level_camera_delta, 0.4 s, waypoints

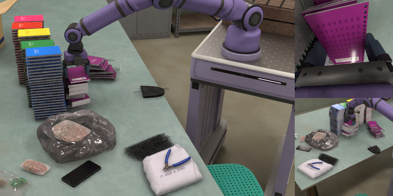R -282 920 1826, 1 100 0, 93 -1 37, 86. Camera 1074, 2 49 87, 100 -4 0

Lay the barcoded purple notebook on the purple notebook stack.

R500509500500500501497
